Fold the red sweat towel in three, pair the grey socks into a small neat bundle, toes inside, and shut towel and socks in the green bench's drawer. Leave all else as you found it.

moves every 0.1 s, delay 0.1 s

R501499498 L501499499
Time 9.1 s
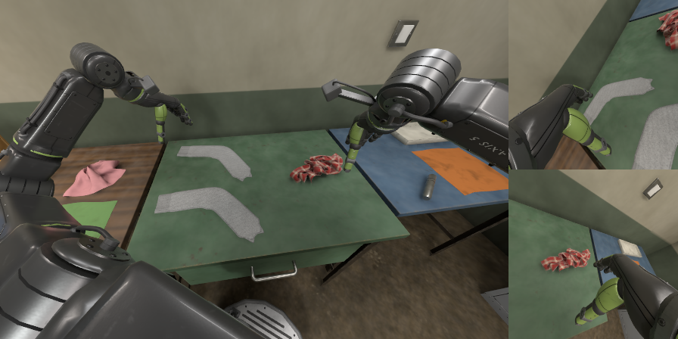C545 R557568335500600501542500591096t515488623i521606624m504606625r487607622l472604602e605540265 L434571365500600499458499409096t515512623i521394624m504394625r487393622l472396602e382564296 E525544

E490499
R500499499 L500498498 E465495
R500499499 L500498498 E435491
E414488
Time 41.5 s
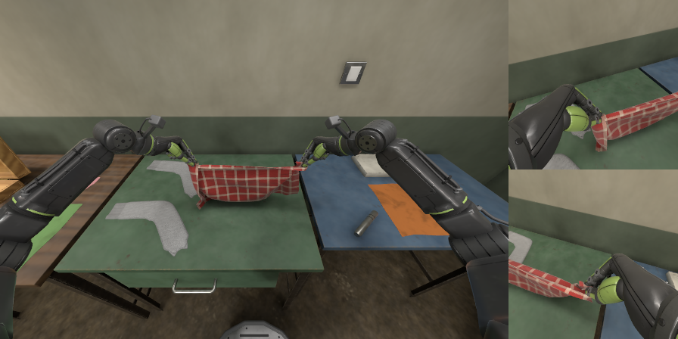C541 R539592362450587500500499600000t515538625i523549625m507548626r490543556l478541551e607580284 L442593361550587501501500400000t517459626i524451625m507449625r490457556l478458551e380576276 E500541

R499536468 L501536468
R499534464 L501534465
R499531462 L502532463
R499531462 L502531462
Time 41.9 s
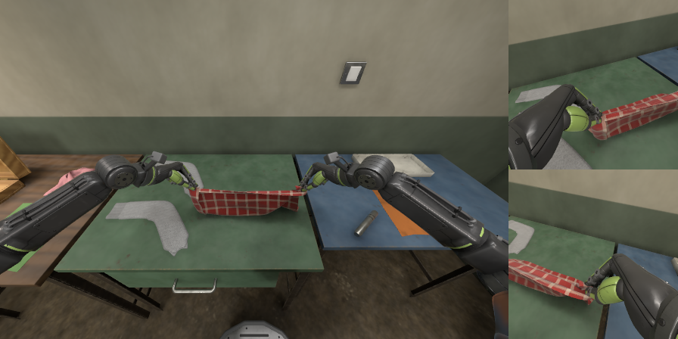C541 R539608349450587501500499600000t515538625i523549625m507548626r490543556l478541551e615585272 L443609348550587501501500400000t517459626i524451625m507449625r490457556l478458551e374579264 E500541

R498530462 L502531462
R498531462499499500500 L502531462
R498530462498499500500 L502531462499500500500
R498529462495500499500 L503530461497500500500
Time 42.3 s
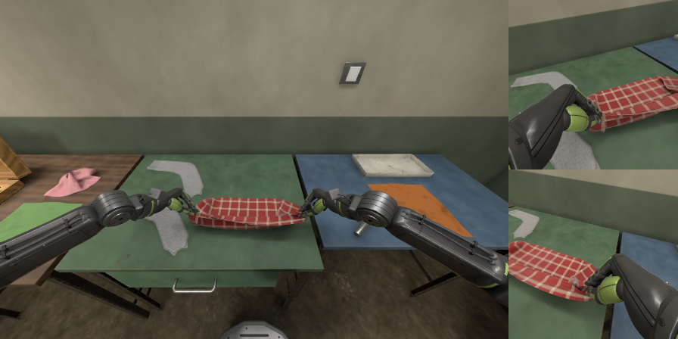C541 R538622333450587500499500600000t515538625i523549625m507548626r490543556l478541551e620586259 L444623332550587501501500400000t517459626i524451625m507449625r490457556l478458551e369577251 E500541

R496527462492500499500 L504527462496500500500
R495524463488500498500 L505524463495500500500
R495520466486500497500 L505521465494500501500
R496515475488499497500 L504515474495500501500
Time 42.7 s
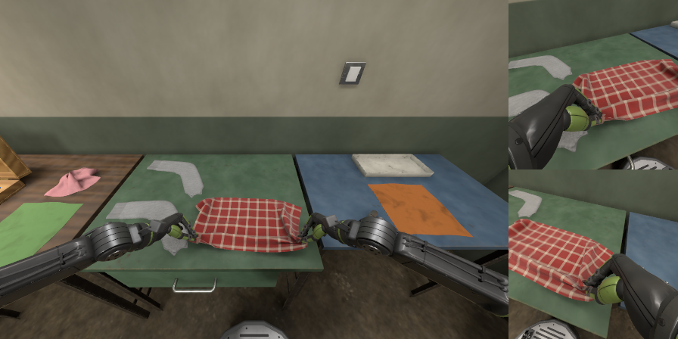C541 R537633317452587488500513599000t515538625i523549625m507548626r490543556l478541551e622587253 L446634316550586496501494400000t517459626i524451625m507449625r490457556l478458551e366575244 E500541

R497510483492499498500 L503510483496500500500
R499504492496500499500 L501504492
L500501497
hold
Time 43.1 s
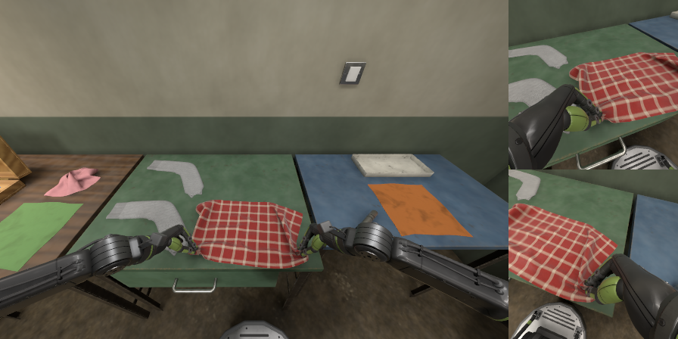C541 R536637311454587479500523597000t515538625i523549625m507548626r490543556l478541551e622588253 L447638310550586492502490401000t517459626i524451625m507449625r490457556l478458551e366575241 E500541

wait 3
L500499500
R501500500 L500499501
hold
hold
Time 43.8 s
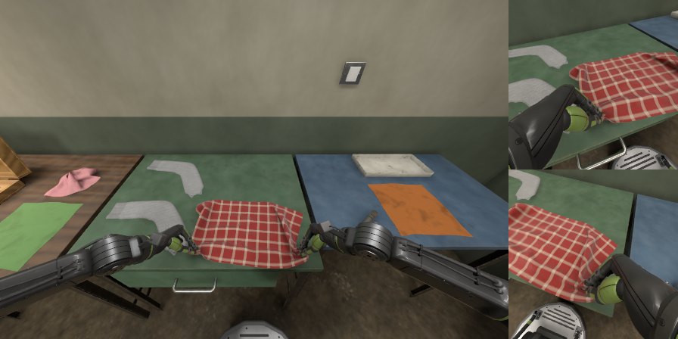C541 R536637311455587479500523597000t515538625i523549625m507548626r490543556l478541551e621588253 L446638310550586492501490401000t517459626i524451625m507449625r490457556l478458551e366575241 E500541

hold
Lt499484494i498504498m499503497r499500501l500500501
Lt499501499i501489502m500491500r500501502
Lt498519499i501476501m500481500r500502505l501501504
R500499500 Lt499525499i501475501m500476501r500502508l501502505
Lt500523499i500480498m500481500
